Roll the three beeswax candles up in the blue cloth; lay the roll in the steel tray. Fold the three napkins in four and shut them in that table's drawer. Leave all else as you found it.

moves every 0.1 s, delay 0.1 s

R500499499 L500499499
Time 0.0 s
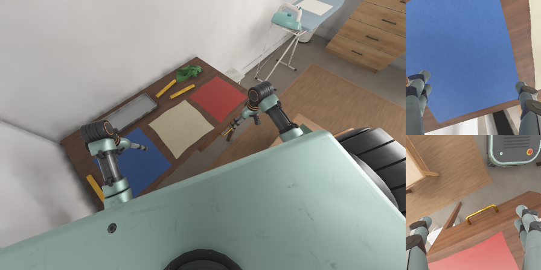C563 R556659349500600500406500465126t500425646i512574647m488574647e594614280 L411659305500600500594500534126t500575645i512426647m488426647e437626234 E480564

E491498
E469493
E437486
E404478
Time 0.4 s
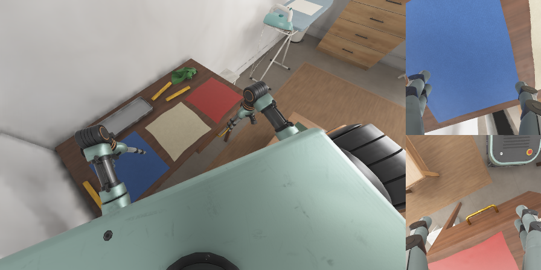C561 R538659356500600499413500451126t500425646i512574647m488574647e586614294 L401659289500600500587500549126t500575645i512426647m488426647e438626224 E471562

E378472
E363468
E362468
E373471
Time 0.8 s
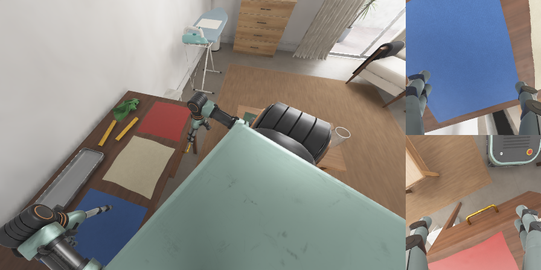C553 R466661355500600500454500411126t500425646i512574647m488574647e540616330 L388661224500600500546500589126t500575645i512426647m488426647e455628190 E437554

E397477
E432485
hold
hold
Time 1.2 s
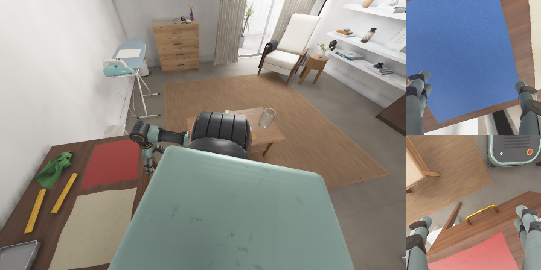C550 R433663339500600500481500402126t500425646i512574647m488574647e511617336 L395662192500600500519500598126t500575645i512426647m488426647e469629178 E421550

hold
hold
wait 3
E506500
E522500
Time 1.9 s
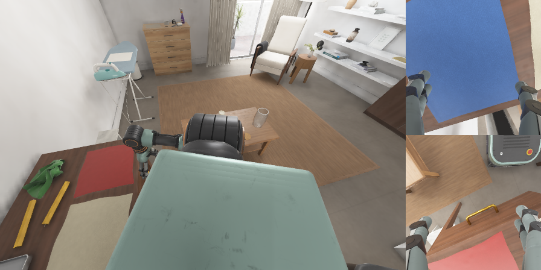C550 R432663339500600500482500402126t500425646i512574647m488574647e510617336 L395663192500600500519500598126t500575645i512426647m488426647e469630178 E421550

E545499
E571499
E597498
E621498
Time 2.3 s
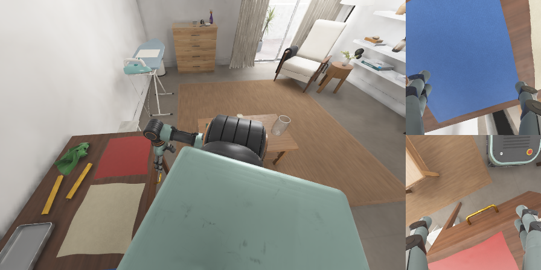C549 R469663354500600499452500412126t500425646i512574647m488574647e542617327 L388663226500600500549500587126t500575645i512426647m488426647e454630190 E439550

E641498
E657498
E667497
E673497
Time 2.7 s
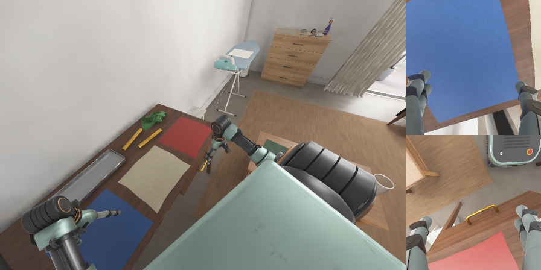C549 R542663351500600499411500454126t500425646i512574647m488574647e588618287 L403663289500600500589500546126t500575645i512426647m488426647e438630223 E473549

E674497
E670498
E661498
E647498
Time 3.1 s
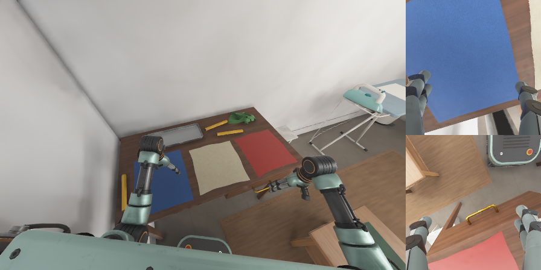C548 R611663290500600500404500527126t500425646i512574647m488574647e602618212 L468663340500600500596500473126t500575645i512426647m488426647e448630267 E516549

E629498
E605498
E579499
E551499
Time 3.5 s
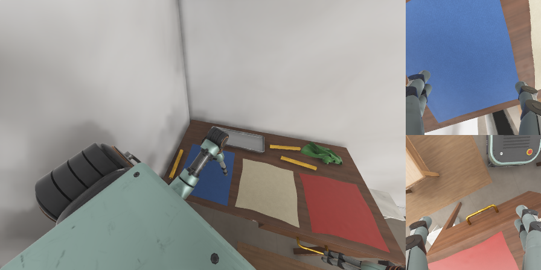C548 R625663228499600500429500570126t500425646i512574647m488574647e579618165 L524663341500600500571500430126t500575645i512426647m488426647e471630288 E545548

hold
hold
hold
hold
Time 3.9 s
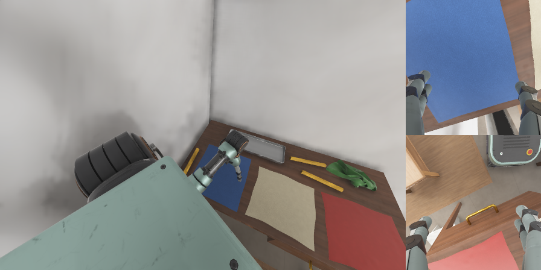C547 R624663217499600500436500576126t500425646i512574647m488574647e573618158 L534663339500600500564500423126t500575645i512426647m488426647e476630290 E550548

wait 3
B501498501
B505493504
B510486509
B515479514
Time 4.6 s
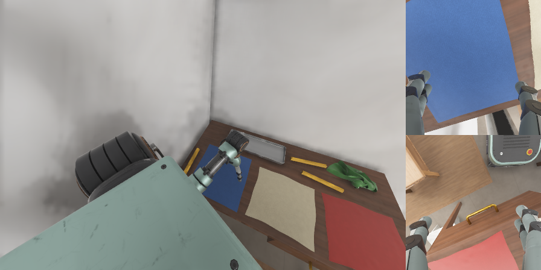C547 R625663217500600500436500576126t500425646i512574647m488574647e576618158 L535663339500600500564500423126t500575645i512426647m488426647e479630290 E550548

B520472518
B525466522
B528459524
B533453528
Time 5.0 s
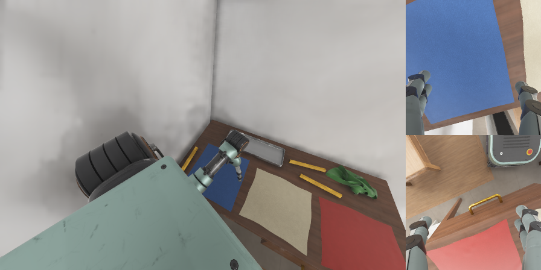C548 R629661216501600500436501577126t500425646i512574647m488574647e581618157 L538663338501600500564499423126t500575645i512426647m488426647e485630289 E550548

B536451531
B538449533
B539447535
B541446538
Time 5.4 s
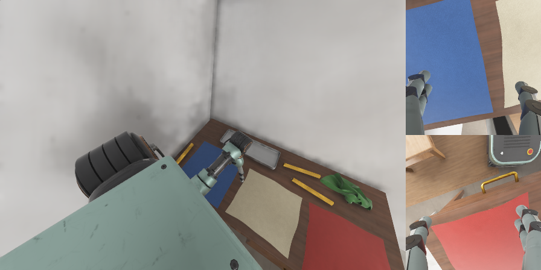C548 R627664214499600499436500577126t500425646i512574647m488574647e576617152 L537664335499600499564500423126t500575645i512426647m488426647e481630283 E550548

B542445537
B540445536
B538446534
B537450532
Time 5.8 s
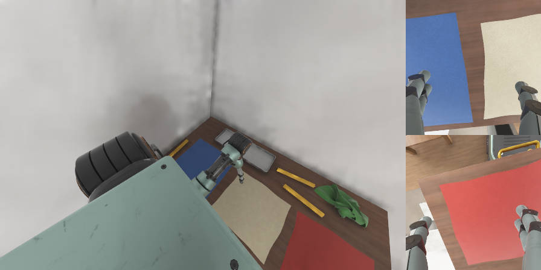C548 R628663213500600500436500577126t500425646i512574647m488574647e583616152 L537663335500600500564500423126t500575645i512426647m488426647e487630282 E550548

B536452532
B533457529
B530460527
B525466522
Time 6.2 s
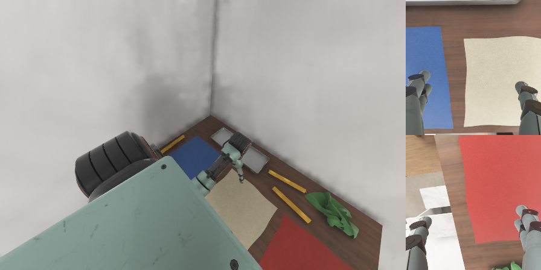C548 R629663213500600500436500577126t500425646i512574647m488574647e583616151 L538663335500600500564500423126t500575645i512426647m488426647e487630281 E550548

B520472518
B515478513
B509484509
B504492505
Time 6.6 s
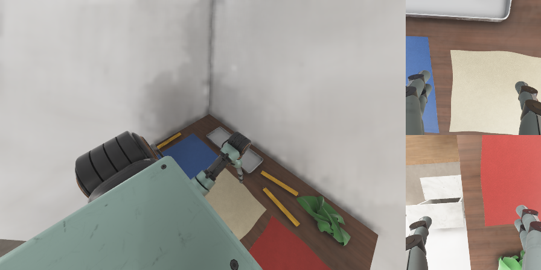C548 R624664213498600500436499577126t500425646i512574647m488574647e571616151 L533663335499600500564501423126t500575645i512426647m488426647e474630283 E550548

hold
hold
hold
hold
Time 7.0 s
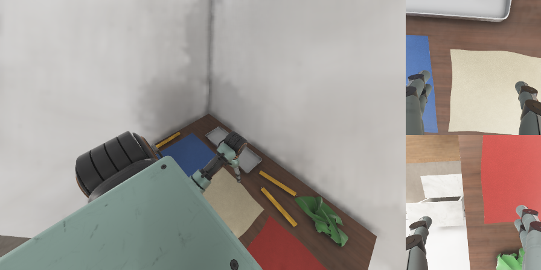C548 R622662213500600500435500576126t500425646i512574647m488574647e572616150 L532663335500600500564500423126t500575645i512426647m488426647e474631284 E550548

hold
hold
hold
hold
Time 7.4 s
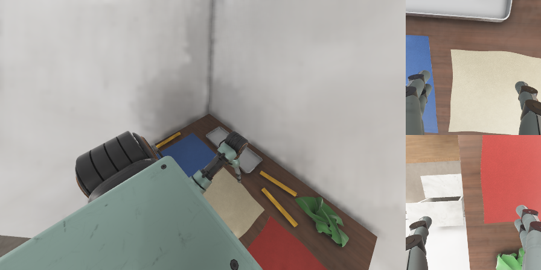C548 R622663213499600500435500576126t500425646i512574647m488574647e570616150 L531663335500600500564500423126t500575645i512426647m488426647e473631284 E550548

hold
R499500496
R499500498 E492501
L500500498 E470504
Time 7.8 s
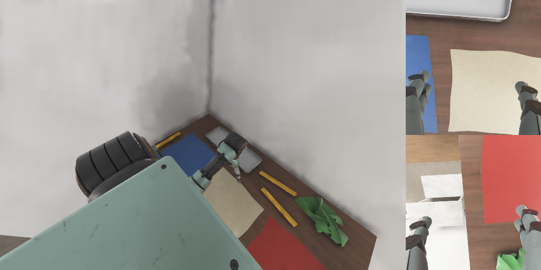C548 R622663214499600500435500576126t500425646i512574647m488574647e571616150 L531663335500600500565500424126t500575645i512426647m488426647e472631283 E550548

E437509
R500501496 E404514
E380517
E371518
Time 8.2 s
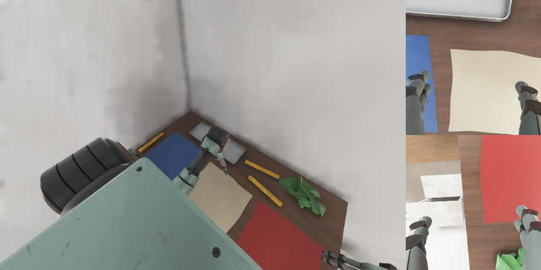C551 R620662258499600499413500549126t500425646i512574647m488574647e595615181 L493662340500600500587500451126t500575645i512426647m488426647e456630272 E529551

E378517
E399514
E434509
hold
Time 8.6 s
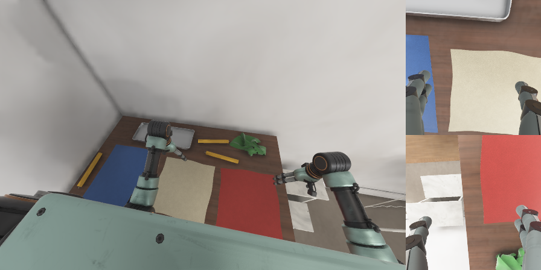C555 R596661311500600499400500505126t500425646i512574647m488574647e608614230 L446661327500600500600500495126t500575645i512426647m488426647e443629249 E503555

hold
hold
hold
hold
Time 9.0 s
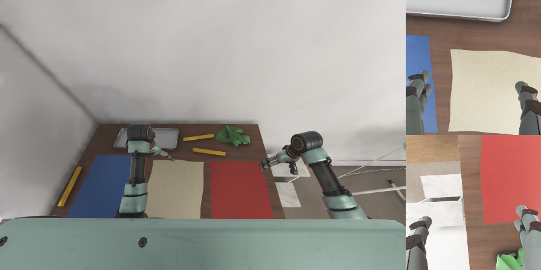C555 R592661315500600499400500500126t500425646i512574647m488574647e608614235 L441661324500600500600500500126t500575645i512426647m488426647e443629247 E500555

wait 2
B500500493
B500500477
B500500460
B500500448
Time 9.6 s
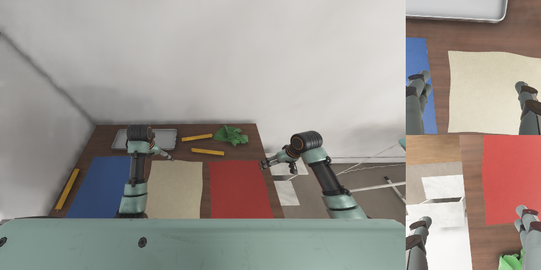C555 R593660316500600499400500500126t500425646i512574647m488574647e610614237 L442661325500600500600500500126t500575645i512426647m488426647e445629248 E500555

B499501444
B498501452
B498501466
B499500484
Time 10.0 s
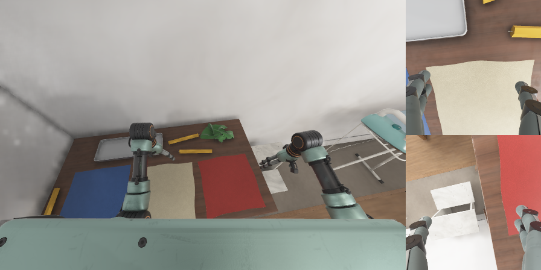C554 R596660319500600500400500500126t500425646i512574647m488574647e613615240 L445661328500600500600500500126t500575645i512426647m488426647e451629254 E500555

R503503501
hold
hold
hold
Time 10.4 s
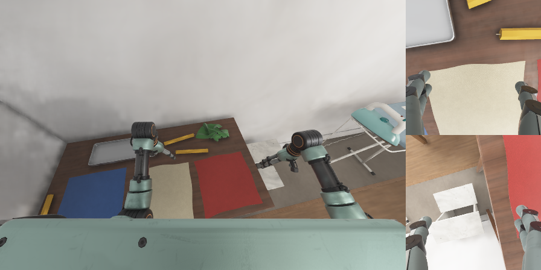C554 R596661320500600500400500500126t500425646i512574647m488574647e612615242 L445661329500600500600500500126t500575645i512426647m488426647e450628254 E500555

hold
hold
hold
hold
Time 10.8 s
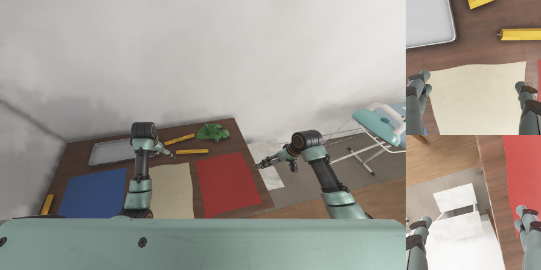C554 R596661320500600500400500500126t500425646i512574647m488574647e612615242 L445661329500600500600500500126t500575645i512426647m488426647e450628254 E500555

hold
R502500499 L503501503500504500500t500492500i500509500m500509500
L506501508500507500500t500488500i500512500m500512500
L507502512501509500500t500489500i500511500m500511500
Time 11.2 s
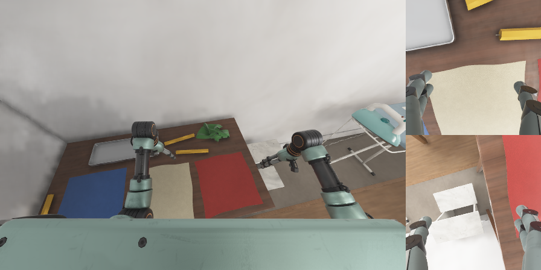C554 R597661320500600500400500500126t500425646i512574647m488574647e612615242 L446661331500600500600500494117t500568646i512434647m488434647e451628256 E500555

L507503513501511500500t500491500i500511500m500511500
R502502498 L507503514501512500500t500493500i500511500m500511500
L507502515501512499500t500494500i500511500m500511500
L508503515501512499500t500494500i500511500m500511500
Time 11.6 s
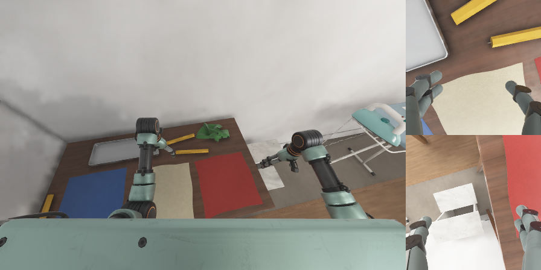C554 R597661320500600500400500500126t500425646i512574647m488574647e612614242 L448662338501600501597499475091t500557646i512448647m488448647e453627261 E500555

L508503516501513500500t500494500i500511500m500511500
L508503517501514500500t500493500i500511500m500511500
L508503517501515500500t500492500i500511500m500511500
L509504518501515499500t500491500i500505500m500505500
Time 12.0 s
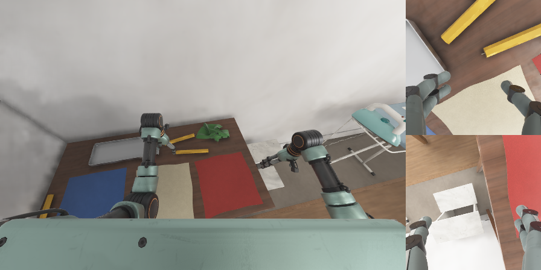C554 R597661319500600500400500500126t500425646i512574647m488574647e612614241 L452664346502600501589499454070t500549646i512461647m488461647e454624267 E500555

L509504518501515499500t500491500i500505500m500505500
L508503518502514500500t500491500
L508503518502514500500t500502500i500501500m500501500
L508503518501515499500t500493499i500508499m500508499
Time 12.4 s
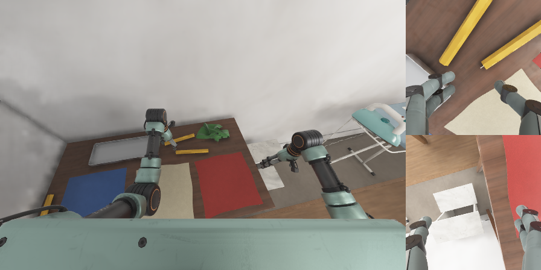C554 R597661319500600500400500500126t500425646i512574647m488574647e612614241 L455665354503600502577499436061t500542646i512464647m488464647e455621274 E500555

L508504517501515499500t500496500i500501500m500501500
L508504517501514499500t500490499i500506499m500506499
L508503517501514500500t500498500i500497500m500497500
L508502517501514500500
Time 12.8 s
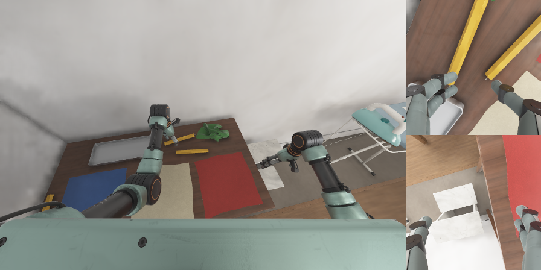C554 R597661319500600500400500500126t500425646i512574647m488574647e612614241 L457666361504600502563499422049t500535645i512468646m488468646e456617281 E500555

L508503516501513499500t500502500
L507503514501512499500
L506502513501511500500
L506502513501511500500
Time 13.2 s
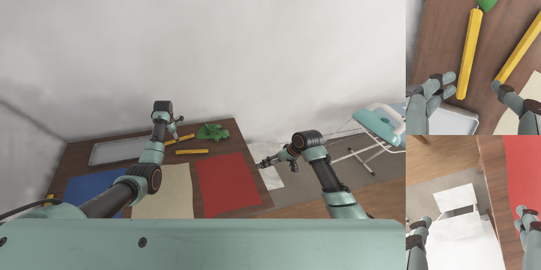C555 R597661319500600500400500500126t500425646i512574647m488574647e612614241 L460667368506600502547499411054t500536646i512465646m488465646e456612288 E500555

L506502512501510500500
L505502510501508500500
L505502508501507499500
hold
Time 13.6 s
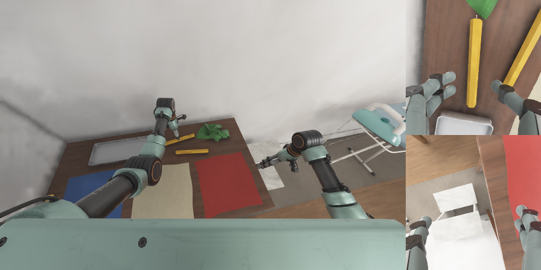C555 R597661319500600500400500500126t500425646i512574647m488574647e612614241 L462668374507600502534500406055t500537646i512465646m488465646e456608292 E500555

L501500500500501500500
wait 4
L502501499
hold
L502501499
hold
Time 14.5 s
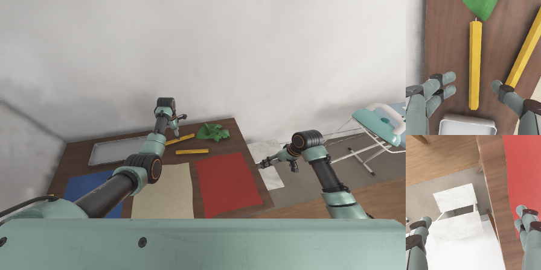C555 R597661319500600500400500500126t500425646i512574647m488574647e612614241 L462668374507600502533500406055t500537646i512465646m488465646e456608293 E500555

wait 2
L501502499
L502504498
L502505498
L502506499
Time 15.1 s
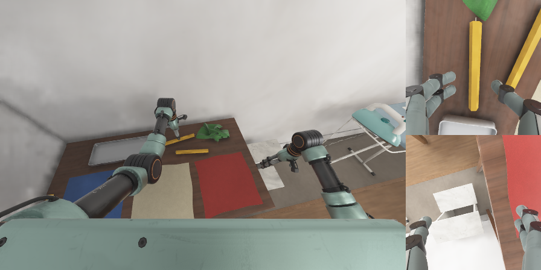C555 R597661319500600500400500500126t500425646i512574647m488574647e612614241 L462670373507600502533500406055t500537646i512465646m488465646e456608293 E500555

L501506499
L501506499
L502507499
L502506499
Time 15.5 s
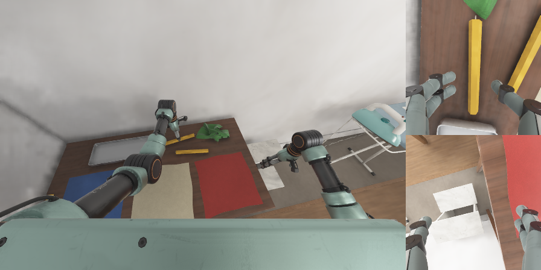C555 R597661319500600500400500500126t500425646i512574647m488574647e612614241 L463673374507600502533500406055t500537646i512465646m488465646e456607293 E500555

L502505499
L502506499
L502506499
L502506499
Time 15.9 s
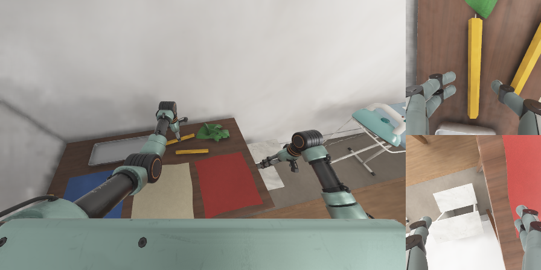C555 R597661319500600500400500500126t500425646i512574647m488574647e612614241 L463675373507600502533500406055t500537646i512465646m488465646e456607293 E500555

L501506499
L501506499
L501505500
L502505499
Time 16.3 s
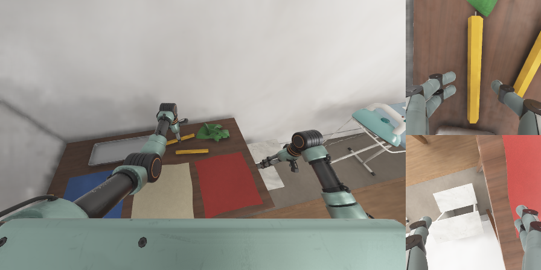C555 R597661319500600500400500500126t500425646i512574647m488574647e612614241 L463677374507600502533500406055t500537646i512465646m488465646e456607294 E500555

L502506499
L502506499
L501506499
L501506499
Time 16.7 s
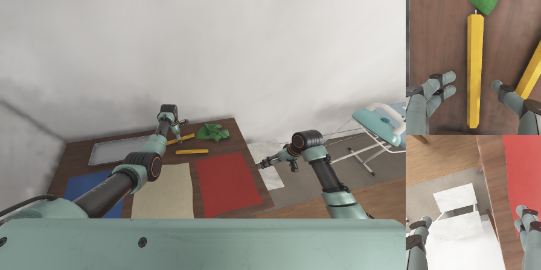C555 R597661319500600500400500500126t500425646i512574647m488574647e612614241 L463680374507600502533500406055t500537646i512465646m488465646e456606294 E500555

L501505499
L501505499
L501505499
L502504499
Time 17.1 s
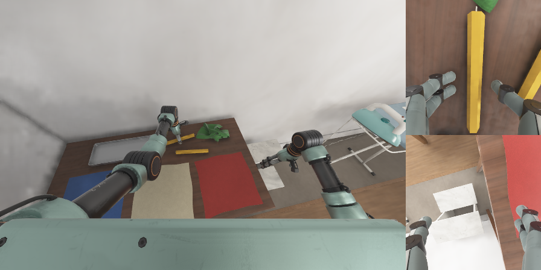C555 R597661319500600500400500500126t500425646i512574647m488574647e612614241 L463682374507600502533500406055t500537646i512465646m488465646e456605295 E500555

L502504499
L501504499
L501504498
L501503499
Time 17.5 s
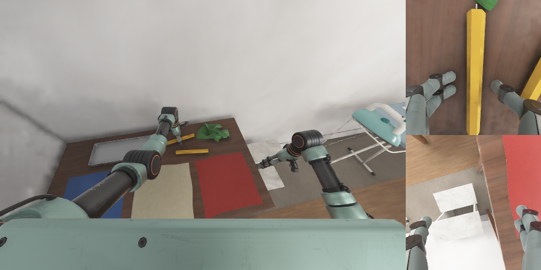C555 R597661319500600500400500500126t500425646i512574647m488574647e612614241 L463684374507600502533500406055t500537646i512465646m488465646e455605295 E500555

L501503499
L501502499
L501503499
L501503499
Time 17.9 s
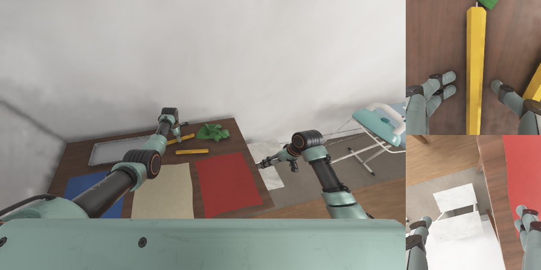C554 R597661319500600500400500500126t500425646i512574647m488574647e612614241 L463685374507600502533500406054t500537646i512465646m488465646e455604296 E500555

R502501498 L501500499
R502501499
L501500498
hold
R502501498
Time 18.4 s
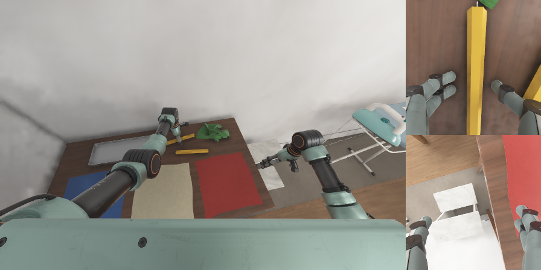C555 R597661319500600499400500500126t500425646i512574647m488574647e612614241 L463684374507600502533500406055t500537646i512465646m488465646e455605296 E500555

hold
Lt500497500i500503500m500503500
Lt500495500i500505500m500505500
L501499500t500495500
Lt500495500i500505500m500505500
